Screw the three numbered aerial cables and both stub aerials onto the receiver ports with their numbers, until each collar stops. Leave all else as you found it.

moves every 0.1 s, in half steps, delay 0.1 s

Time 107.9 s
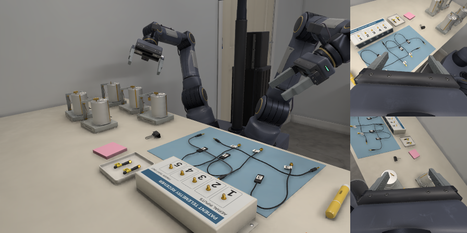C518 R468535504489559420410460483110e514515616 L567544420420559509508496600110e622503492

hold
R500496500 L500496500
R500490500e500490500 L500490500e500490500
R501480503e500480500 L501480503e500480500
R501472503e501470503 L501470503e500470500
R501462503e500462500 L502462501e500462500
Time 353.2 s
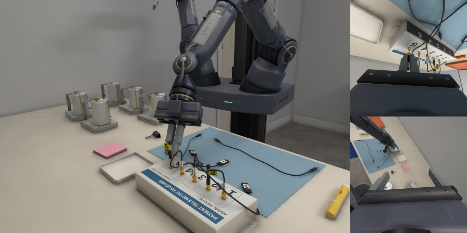C518 R468473504489559420410460483110e515453616 L494572385478576439594500466006e551471455

L503504499
L503508499
L503508499
L502506501
L502504501
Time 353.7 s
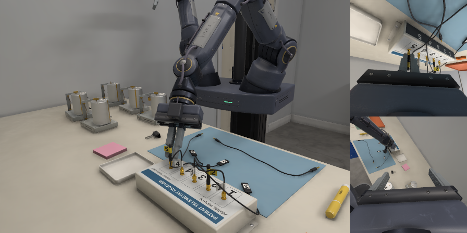C518 R468473504489559420410460483110e515453616 L494573384478576439594500466006e550472454

L502504501
hold
hold
hold
L504502502502510501500
L502502501502524501500
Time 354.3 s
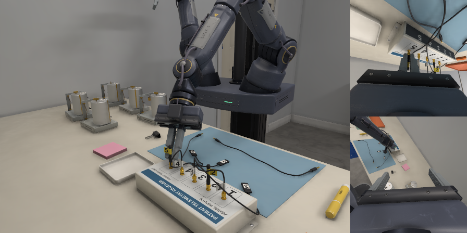C518 R468473504489559420410460483110e515453616 L494574384478576439594500466006e549472455

L502502501500540500500
L502502501501550498500
L502504501501550498500
L504504502500546500500
L502504501500546500500
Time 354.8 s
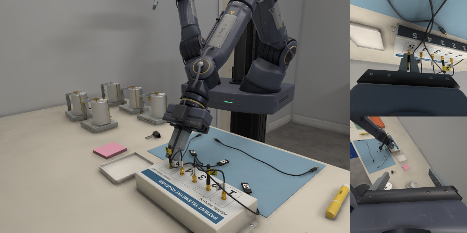C518 R468473504489559420410460483110e514453616 L495574384458577451576500435006e560471447

L502504501501546498500
L502504501501546498500
L500504500500546500500
L500504500500548500500
L500502500500548500500
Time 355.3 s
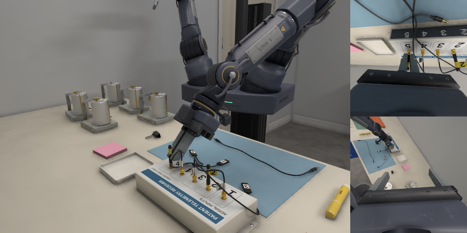C518 R468473504489559420410460483110e514453616 L495574384441577474540500408006e595494423

L501502498499536502500
L500500500499522502500
L500496500498510499500
L500494500
hold
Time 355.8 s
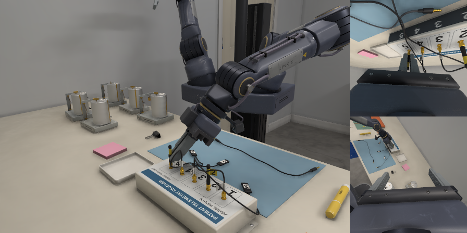C518 R468473503489559420410460483110e514453616 L495574384437577489518500402006e600504420

hold
L502494501499500502510
L502494501499500502508
hold
hold
hold
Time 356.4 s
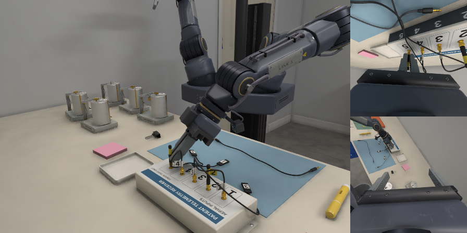C518 R468473503489559420410460483110e515453616 L495573383436576489518500402015e601504420

L501496503
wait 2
L504494502
L509488504
L513478504501500494500
L513470504503500479500
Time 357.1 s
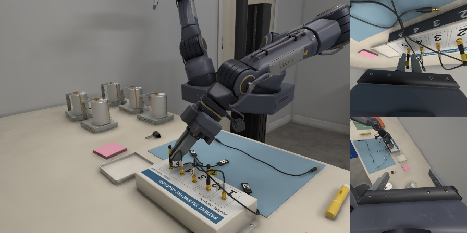C518 R468473503489559420410460483110e515453616 L496572384436576489518500402014e601503420

L506466505507498463500
L500468504512490453500e414464516
L494474504514468453500e403470521
L489486504513436464500e406468528
L490494502509412478500e421472528
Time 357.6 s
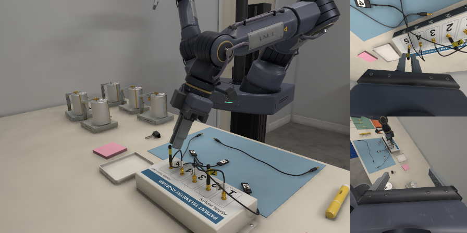C518 R468473503489559420410460483110e515453616 L496565384464593491528501404014e586493424

L493498501505402489500
L496502500502400496500
L496502498500402500500
L499502497500400500500
L502502496500402500500
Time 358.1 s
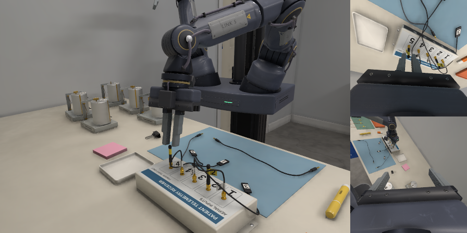C518 R468473504489559420410460483110e515453616 L494565384489597476591500459014e569487431

L501502498500406500500e442524518
L501500498500416500500
L503500499498436499492
L502498501498464499500
hold
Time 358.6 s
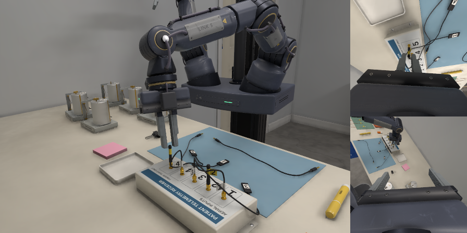C518 R468473504489559420410460483110e515453616 L494565383509597476593500536014e555492437

L504500502500502500500
L502500501500530500500
L500500500502574501500
L500500500502608501500e565480472
L500500500500618500500
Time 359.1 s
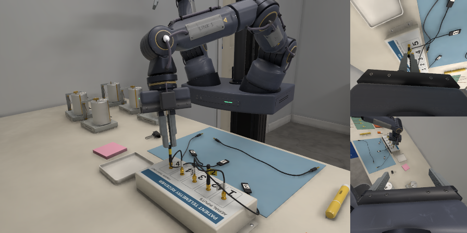C518 R468473504489559420410460483110e515453616 L494565383504597474599500516006e558490436

L499500502500620500500
L499500502500620500500
L499500502500622500500e547534467
L498500504500618500500
L498500504502616501500
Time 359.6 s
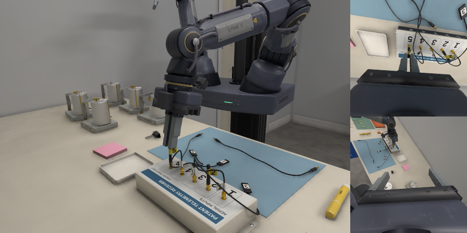C518 R468473504489559420410460483110e514453616 L494565383479597484559500420007e574491428

L498500504500614500500
L500500504500602500507
L500500504500562500500
L501500503500526500500
L501500503500504500500
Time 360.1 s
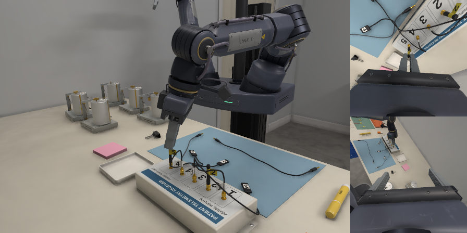C518 R468473503489559420410460483110e515453616 L494565384475597508472500404008e572502425

L500498500500480500500
L500498500500438500500e522478500
L503498499498402499500
L503498499500388500500
L502496501500384500500e490456520
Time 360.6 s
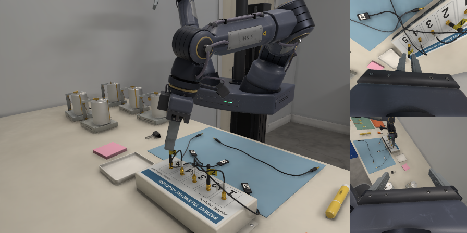C518 R468473504489559420410460483110e515453616 L493566383474597497511500401014e575498425

L502498501500382500500
L503498499500380500500
L503498499500378500500
L504498500500378500500e437500529
L504498502498378499500
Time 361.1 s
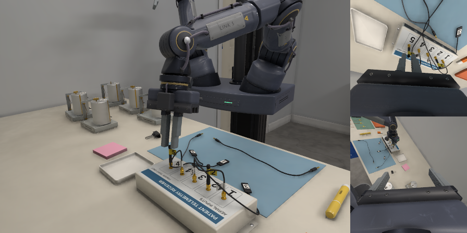C518 R468473504489559420410460483110e515453616 L494565383491597476593500464014e567488432

L504498502498386499493
L503498504497428501500
L504498502499474502500
hold
hold
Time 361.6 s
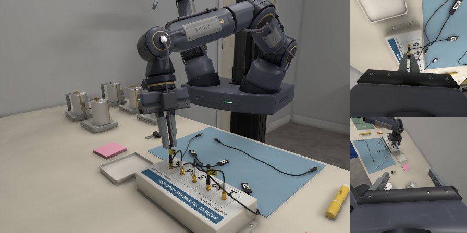C518 R468473504489559420410460483110e515453616 L494566383510596476592500539007e554492437

hold
L502498501500502500497
L502498501500510500500
L500498500500550500500e531488486
L500498500500594500500
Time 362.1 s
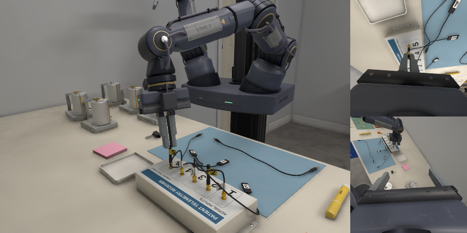C518 R468473504489559420410460483110e515453616 L494566383509597475594500533006e555492437

L500498500500618500500
L499498502500620500500
L499498502500620500500e561514467
L499498502500618500500
L499498502500618500500
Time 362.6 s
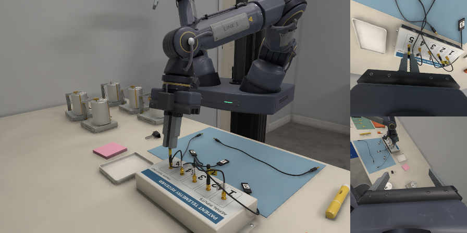C518 R468473504489559420410460483110e515453616 L494566383482597481574500433006e571489430

L498498504500618500500
L498498504500616500500
L500498504500610500508e480556490
L500498504499580502500
L500498504499540502500
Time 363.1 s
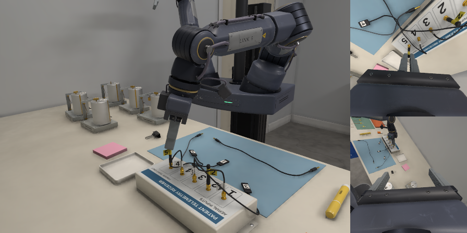C518 R468473503489559420410460483110e515453616 L494566384475597506480501402006e574501424

hold
L502500501498494499500
L501500498498456499500
L501498498500414500500
L502496501500390500500
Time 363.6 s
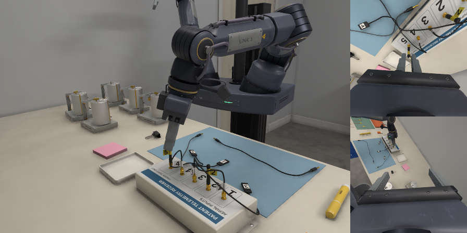C518 R468473504489559420410460483110e515453616 L493566383474597499502500400014e575499425

L502498501500384500500e497454516
L502498501500382500500
L504500500500380500500
L504498500500378500500
L503498499499378502500e439496528
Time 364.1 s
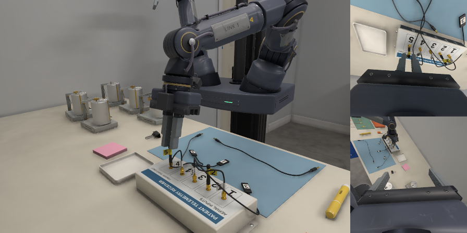C518 R468473504489559420410460483110e515453616 L494566383486597478584500446014e571489429

L504498500499378502500
L504498502500378500493
L503496504500408500500
L503498504500454500500
hold
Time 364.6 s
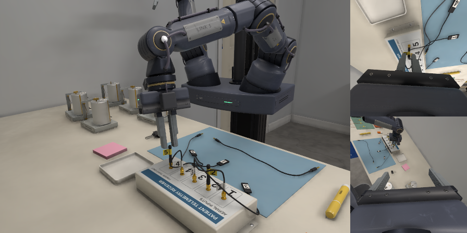C518 R468473504489559420410460483110e515453616 L494565383511597476592500540007e554492437

L502498501500502500500
L503500499500536500497
L500500500500582500500e551480478
L500500500500612500500
L500500500500620500500
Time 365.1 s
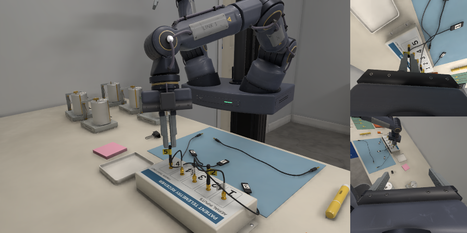C518 R468473504489559420410460483110e515453616 L494565383501597474600500503006e559490435

L499500502500622500500
L499500502500622500500
L499500502500620500500e544538468
L498500504500616500500
L498500504500616500500
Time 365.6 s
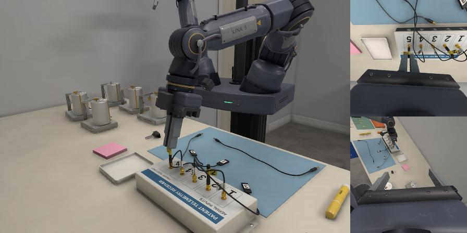C518 R468473504489559420410460483110e514453616 L494565383477597488547500412006e574492427

L498500504500616500500
L500500504500594500508
L500500504500554500500
hold
L499500502500500500500
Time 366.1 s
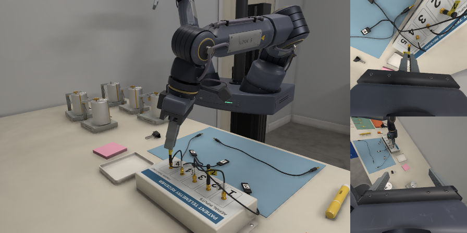C518 R468473503489559420410460483110e515453616 L494565384475597508471500404008e572502425

L500498500500472500500
L501498498498430499500e524472501
L503496499498396499500
L502498501500388500500
L502498501500384500500e485456522
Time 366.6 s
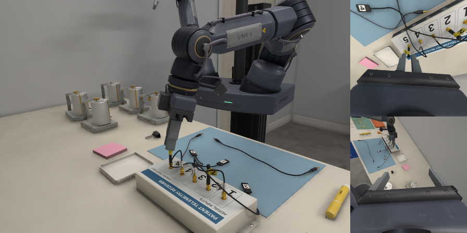C518 R468473504489559420410460483110e515453616 L493566383475597493525500403014e575497425

L503498499499380502500
L503498499499378502500
L504496500500378500500e443488530
L504498502500380500500
L504500502500380500500
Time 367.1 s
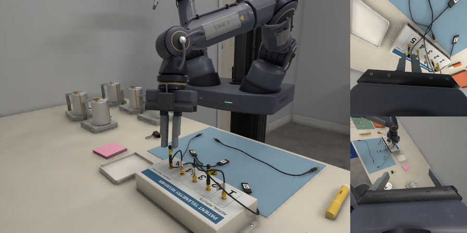C518 R468473504489559420410460483110e515453616 L494566383495597475598500479014e566488432

L504498502500394500492
L504498502500438500500
L502498501498478499500
hold
L502498501
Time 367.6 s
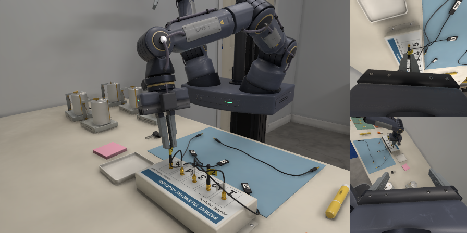C518 R468473504489559420410460483110e515453616 L494566383511596476592499539007e554493437

hold
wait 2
L502498501501550503500e532482485
L500498500502600501500
L500498500500618500500e570482470
L499498502500620500500
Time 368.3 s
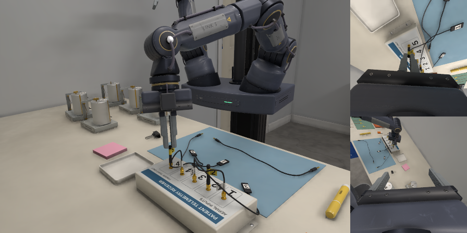C518 R468473504489559420410460483110e515453616 L494566383501597474600500504007e560489435

L499498502500620500500
L498498504500620500500
L498498504500618500500e536540473
L500498504500616500500
L500498504500616500500
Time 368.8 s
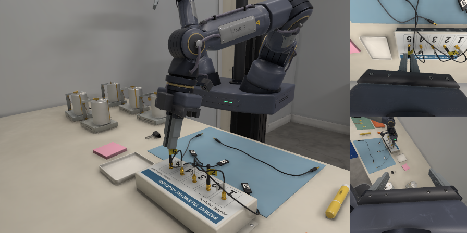C518 R468473504489559420410460483110e515453616 L494566383476597490539500408007e576495426

L500498504500614500507
L500498504500580500500
L501498503499540502500
L501498503
L501498503498494499500
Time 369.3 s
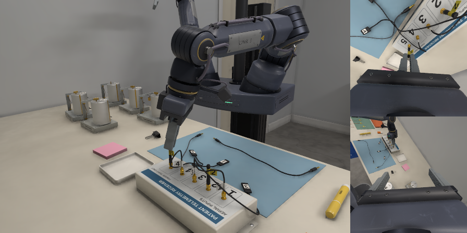C518 R468473503489559420410460483110e515453616 L494566384475596508472501404006e572503425

L500498500498454499500e514484498
L501498498500412500500
L503498499500390500500
L503498499500384500500e497454516
L502498501500382500500
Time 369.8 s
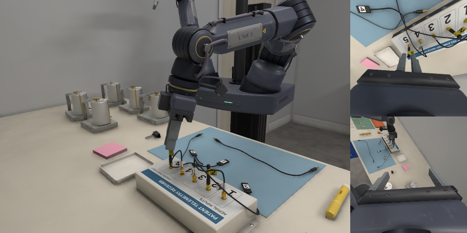C518 R468473504489559420410460483110e515453616 L493566384476597491533500406014e575494426

L504500500500380500500
L504498500500378500500
L504498500500376500500e439494530
L504498502500380500500
L504498502498380499493
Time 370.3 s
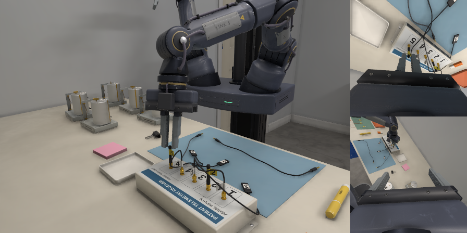C518 R468473504489559420410460483110e515453616 L494566383494597475597500477014e565488433

L502498501498406499500
L502498501499454502500
hold
L504498502500502500500
L502498501500536500500e523492489
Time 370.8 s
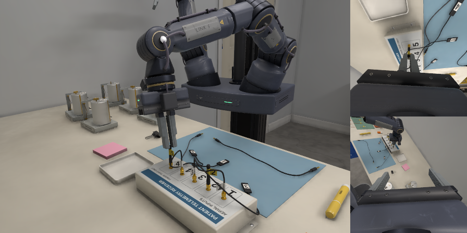C518 R468473504489559420410460483110e515453616 L494566383510597476591500541007e554492437

L500500500500584500500
L500500500500614500497
L499500502500622500500
L499500502500622500500e568508466
L498500504500620500500
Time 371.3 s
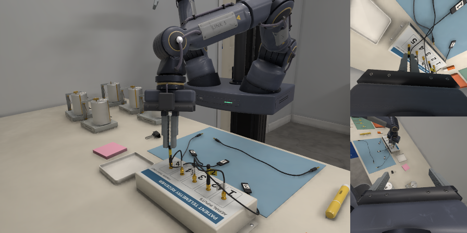C518 R468473504489559420410460483110e515453616 L494566383492597475595500469006e566488432

L498498504500618500500
L500498504501616498500
L500498504500614500500
L500498504500614500506
L500498504500598500510
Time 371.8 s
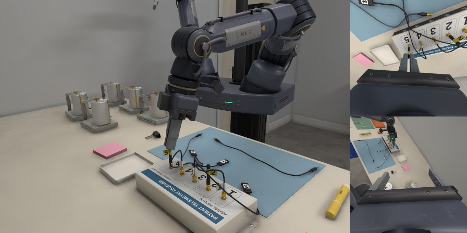C518 R468473503489559420410460483110e515453616 L494566384474597499507500400006e574499425

L501498503500556500508
L501498503499520502500
L502500501497500501500e506508496
L503500499498472499500
L501498498500430500500
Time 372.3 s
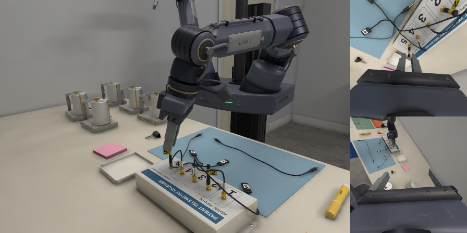C518 R468473504489559420410460483110e515453616 L493566384475596508472500404014e572503424

L501496498500398500500
L502498501500386500500
L502498501500384500500
L503498499500382500500e468466524
L504498500500380500500
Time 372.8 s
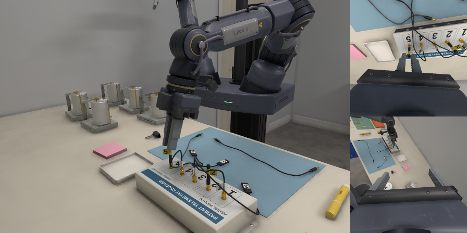C518 R468473504489559420410460483110e515453616 L493566383478597486555500416014e574492427

L504498500500378500500
L504496500500376500500
L504498502500378500500e431522526
L503498504498394499493
L504500502498440499500
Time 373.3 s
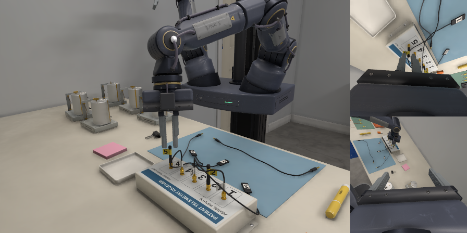C518 R468473504489559420410460483110e515453616 L494566383503597475599500513014e559490435

L502498501499480502500
hold
hold
L501498503500500500497
hold
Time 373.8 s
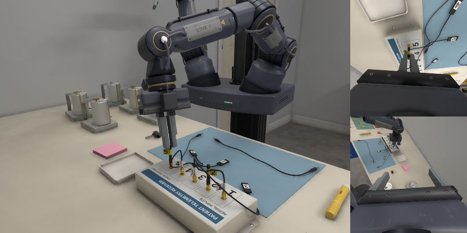C518 R468473504489559420410460483110e515453616 L494566383510597476592500539006e554493437

hold
L502498501500550500500
L500500500500600500500
L500500500500620500500e569482469
L499500502500620500500
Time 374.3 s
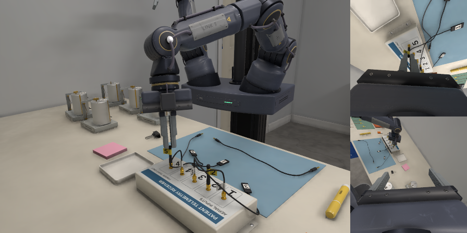C518 R468473504489559420410460483110e515453616 L494566383501596474600500504006e560489435

L499500502501622498500
L498500504501622498500
L500500504500620500500e535540470
L500500504500618500500
L500498504500614500500
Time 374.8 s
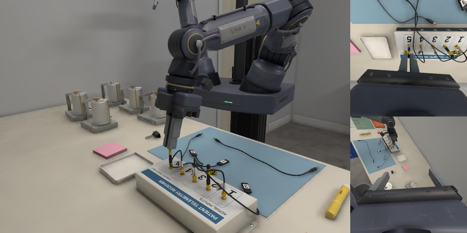C518 R468473504489559420410460483110e515453616 L494566383477597488548500412006e575493427

L500498504500612500508
L500498504500580500500
L501498503500538500500
L501498503500510500500
L502500501498492499500e505504498
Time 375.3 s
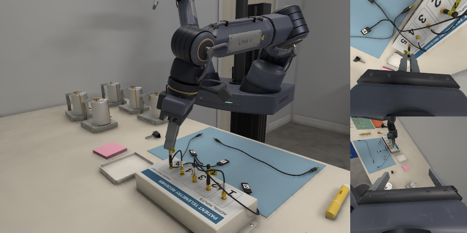C518 R468473503489559420410460483110e515453616 L493566384475596508471501404014e572502425

L503500499498454499500
L501498498500414500500
L503496499500390500500
L502498501500384500500
L502498501499380502500e479458521
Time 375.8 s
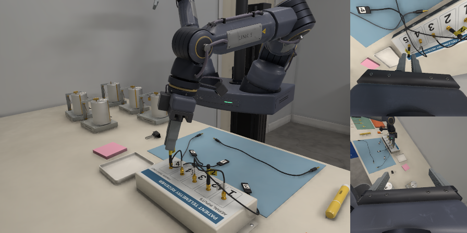C518 R468473504489559420410460483110e515453616 L493566384475597495522500403014e575496425

L503498499500382500500
L504498497500378500500
L503498499500380500500
L504498502500378500500e433512527
L505498503498380499492
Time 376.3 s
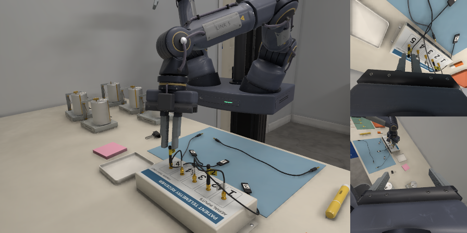C518 R468473504489559420410460483110e515453616 L494566383494597475597500477014e564488433

L505500503498408499500
L501498503500454500500
hold
L502498501499502502500
L502500501499536502500
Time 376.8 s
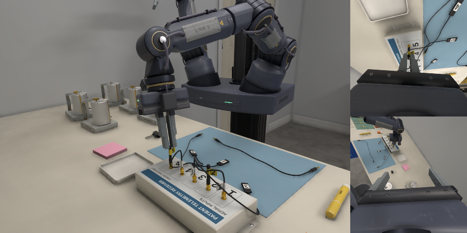C518 R468473504489559420410460483110e515453616 L494566383511597477591500541007e553493437

L500500500500582500500
L500500500500612500500e565480472
L500500500500620500500
L499500502500622500500
L499500502500622500500
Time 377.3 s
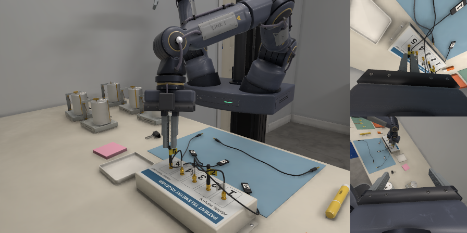C518 R468473504489559420410460483110e515453616 L494566383492597475595500470006e566488432

L499500502500618500500e542536469
L498500504500620500500
L498498504500614500500
L498498504500614500500
L500498504500596500508
